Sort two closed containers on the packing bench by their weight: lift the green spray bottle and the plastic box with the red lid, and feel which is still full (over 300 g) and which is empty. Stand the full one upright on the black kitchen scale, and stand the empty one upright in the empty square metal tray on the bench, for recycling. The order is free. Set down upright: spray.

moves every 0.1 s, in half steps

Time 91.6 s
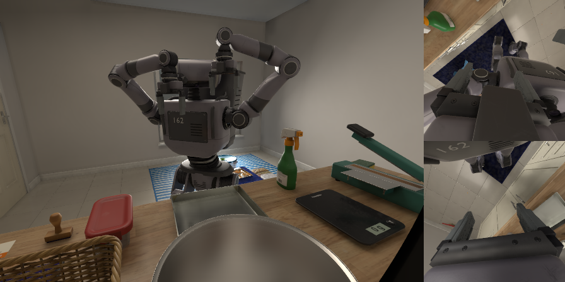C514 R456524459500600500592500461094e393482491 L511505461499600499408499539094e578476470

hold
L509504490496494501500
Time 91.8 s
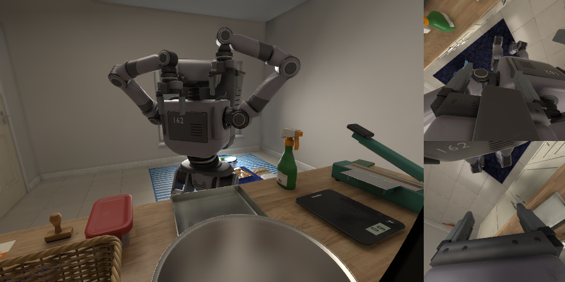C514 R456524459500600500592500461094e393482491 L511505461499600499408499539094e578476470

L524508476491486502500
L545514459485476502500
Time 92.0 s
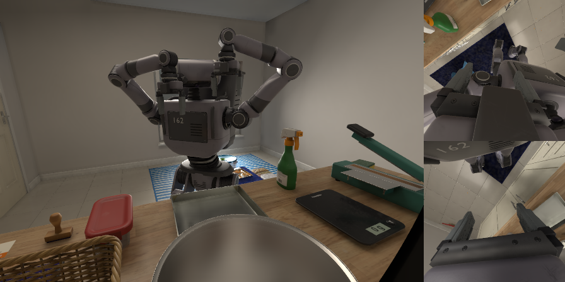C514 R456524459500600500592500461094e393482491 L514505459499600496406500534094e581478470

L565518442481466501500
L580522434479462502500
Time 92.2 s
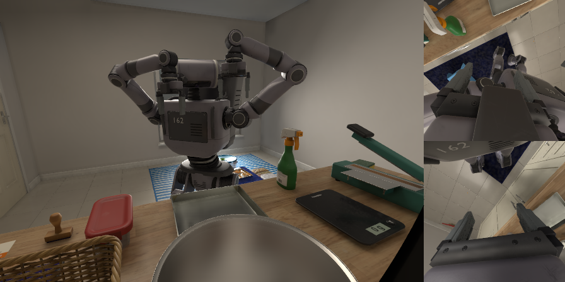C514 R456524459500600500592500461094e393482491 L521507453499599489402502522094e586483470

L586526436480464503500e554558514
L587528440483464501500e550556529
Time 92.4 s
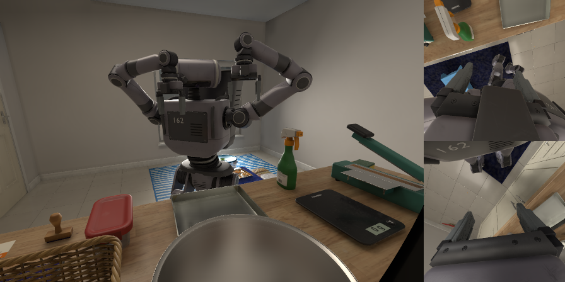C514 R456524459500600500592500461094e393482491 L533511444500598480400501504094e592490471

L589528445484466499500e547558533
L590532449485470500500e540560528
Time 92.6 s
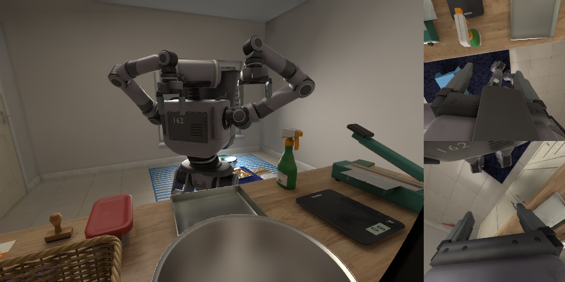C514 R456524459500600500592500461094e393482491 L542514438503597475400501492094e597496474

L593536452490472499500e537566521
L591538454492474500500e532564520
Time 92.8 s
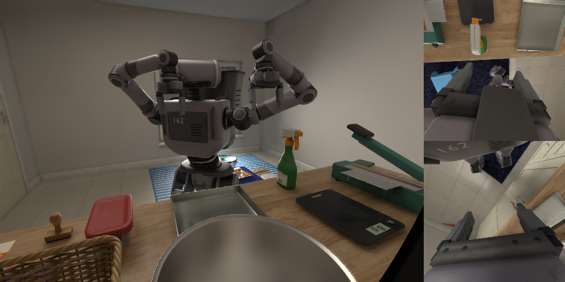C514 R456524459500600500592500461094e393482491 L553518433505596472402500482094e602504477

L583540458494478498500e524550530
L567534470497484497500e515528540
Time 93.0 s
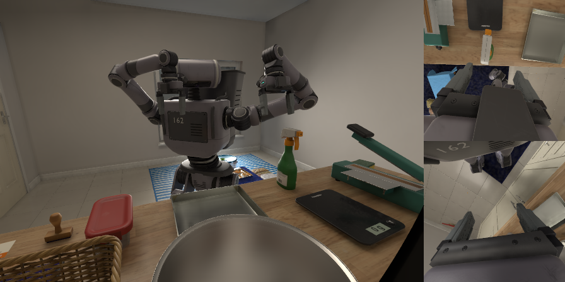C514 R456524459500600500592500461094e393482491 L560522429507596471403499476094e604510479

L548524479497490497500e506506543
L529514488498494499500e500494535
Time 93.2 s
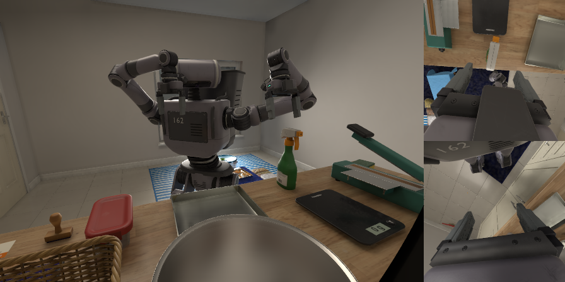C514 R456524459500600500592500461094e393482491 L566525426509595471404500471094e605511484

L512506495e496488526
Le497490516
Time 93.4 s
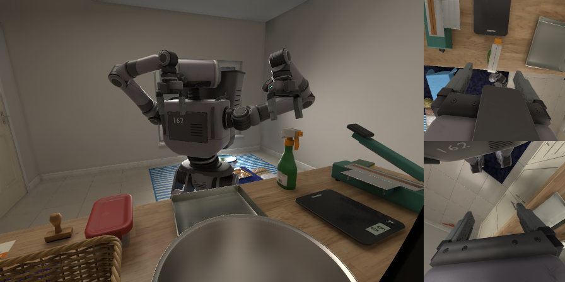C514 R456524459500600500592500461094e393482491 L567526426509595471404500471094e605510487

hold
hold
L502502499500500500483
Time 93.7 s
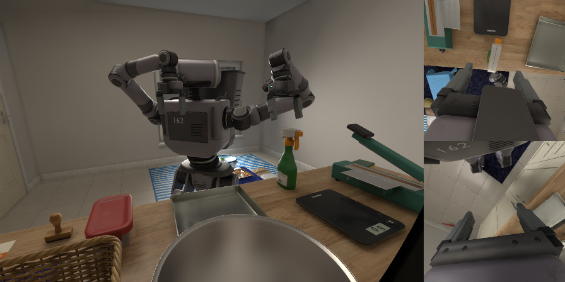C514 R456524459500600500592500461094e393482491 L567526426509595471404500471094e605509487

L504518493e500498513
L506538485500500500467e497492524
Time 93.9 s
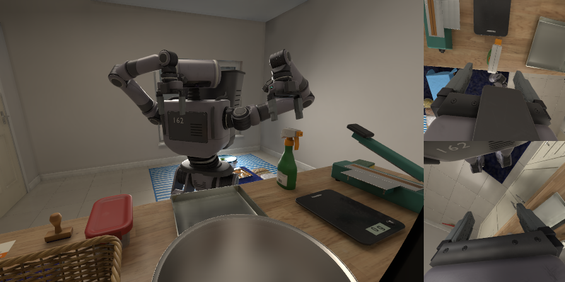C514 R456524459500600500592500461094e393482491 L567526426509595471404500471094e605509488

L508554481e494486534
L506560479500500500473e496492526
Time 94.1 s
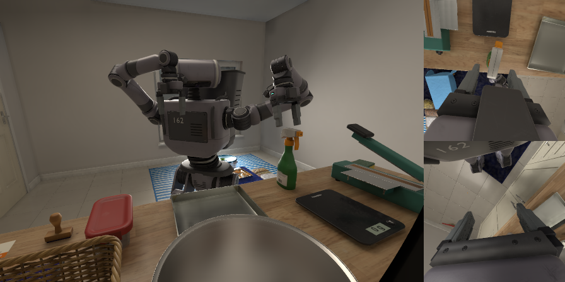C514 R456524459500600500592500461094e393482491 L568533423509595471404500471061e604508492

L505552483
L503540488
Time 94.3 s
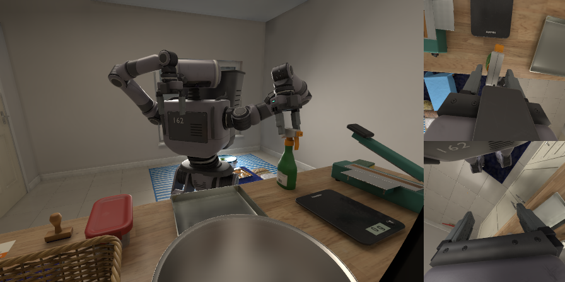C514 R456524459500600500592500461094e393482491 L569539421509595471404500470052e604508493

L502522494
hold
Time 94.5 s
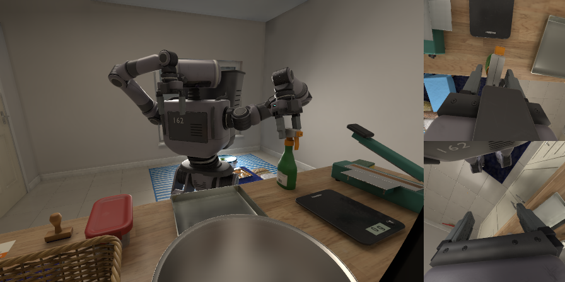C514 R456524459500600500592500461094e393482491 L569542421509595471404500471052e604509493

hold
L500498500500500500460
L500500500500500500460
L500500500500500500460
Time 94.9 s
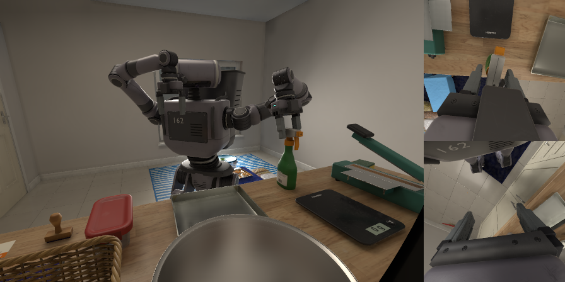C514 R456524459500600500592500461094e393482491 L569542421509595471404500471052e604509493

hold
L500500500500500500460
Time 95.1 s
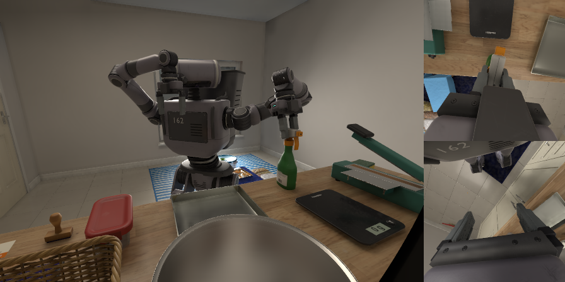C514 R456524459500600500592500461094e393482491 L569542421509595471404500471028e604509493

L500500500500500500490
L500498500500500500490
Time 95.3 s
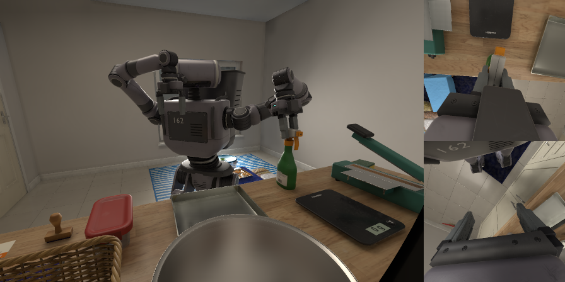C514 R456524459500600500592500461094e393482491 L569542421509595471404500471028e604509493

L500486500500500500490
L500470500
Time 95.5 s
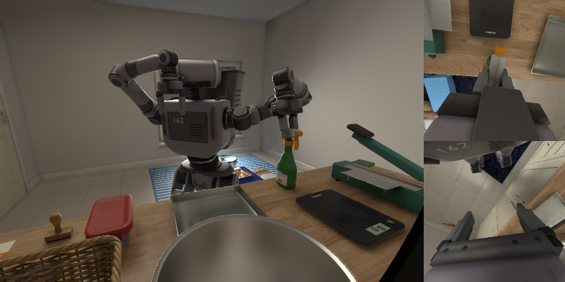C514 R456524459500600500592500461094e393482491 L569541421509595471404500471028e604509493

L500454500
L499444502
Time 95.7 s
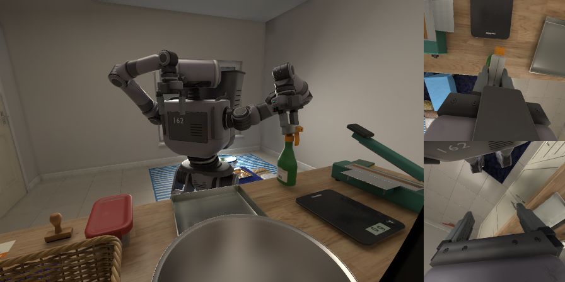C514 R456524459500600500592500461094e393482491 L569537421509595471404500471028e604508491

L499452502e492480498
L500468500e491478508
